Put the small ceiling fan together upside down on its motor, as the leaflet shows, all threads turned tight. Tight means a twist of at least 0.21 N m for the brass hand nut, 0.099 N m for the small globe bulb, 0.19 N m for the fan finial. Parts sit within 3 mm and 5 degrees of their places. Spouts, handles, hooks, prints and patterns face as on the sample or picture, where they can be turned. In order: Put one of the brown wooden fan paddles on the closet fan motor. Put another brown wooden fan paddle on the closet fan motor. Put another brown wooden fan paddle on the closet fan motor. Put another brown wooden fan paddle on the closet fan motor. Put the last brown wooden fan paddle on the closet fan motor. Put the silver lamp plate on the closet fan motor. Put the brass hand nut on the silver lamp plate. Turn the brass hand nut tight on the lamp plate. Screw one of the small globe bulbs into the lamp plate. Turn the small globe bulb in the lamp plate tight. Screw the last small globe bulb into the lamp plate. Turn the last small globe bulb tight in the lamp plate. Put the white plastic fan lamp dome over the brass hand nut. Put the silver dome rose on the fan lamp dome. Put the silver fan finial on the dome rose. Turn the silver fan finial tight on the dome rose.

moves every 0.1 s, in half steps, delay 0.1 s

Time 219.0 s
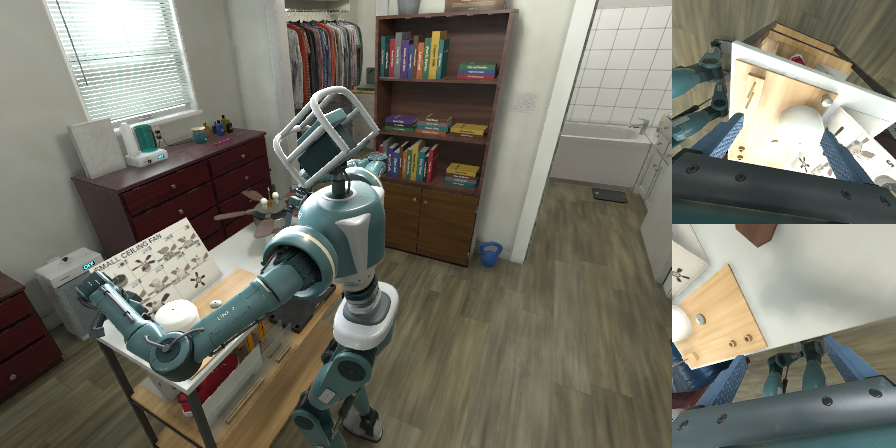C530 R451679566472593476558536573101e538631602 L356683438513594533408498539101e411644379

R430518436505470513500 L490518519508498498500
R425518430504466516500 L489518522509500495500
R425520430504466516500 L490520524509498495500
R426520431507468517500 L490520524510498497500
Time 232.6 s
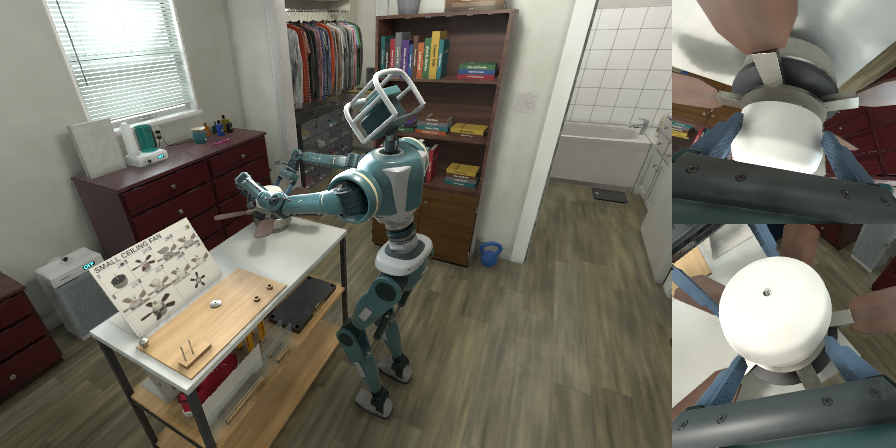C530 R420683663451578460437500577102e518644659 L407686642521577560406500533102e443644551

hold
hold
R494502484 L512504514
R494510484 L510512515
R494514481 L509514513
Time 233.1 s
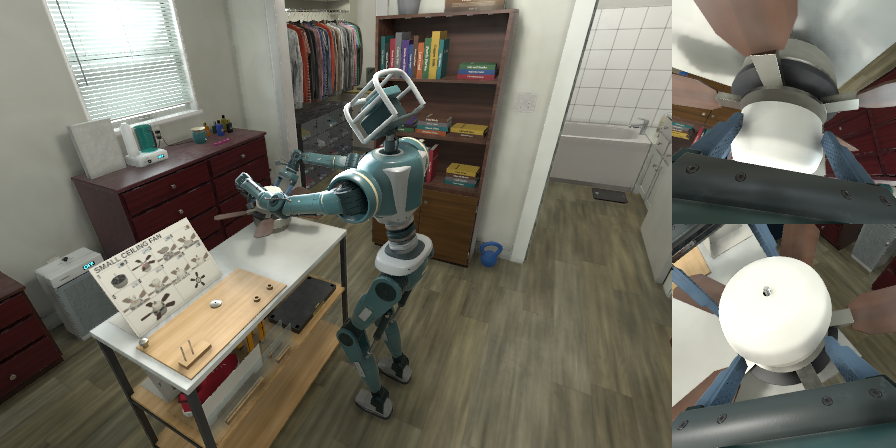C530 R421684663451578460437500577102e518645659 L407687643521577560406500533102e443645552

R494512481 L510512512
R494506481 L510506512
hold
hold
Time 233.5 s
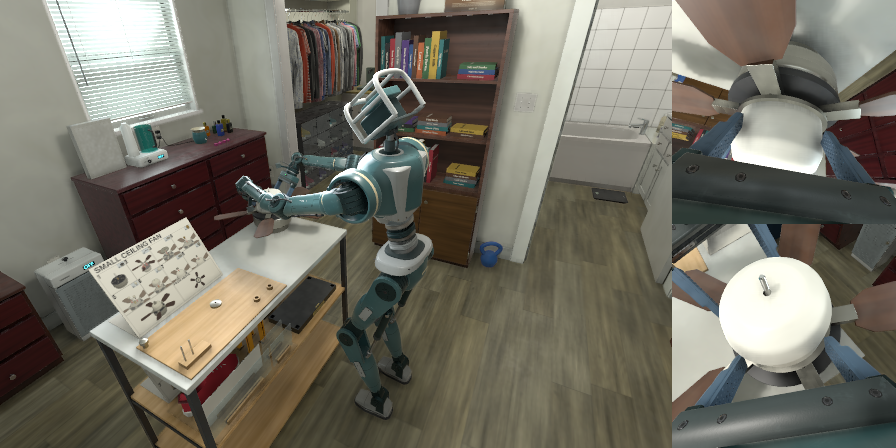C530 R420687663451578460437499577102e518646658 L407690642521577560406500533102e444646552

R498498491497496503508 L505498506503502500507
R504496502497494503500 L499498496503504500500
R519488518e508502509 L488490471
R534476534e524508524 L479478452502502499500
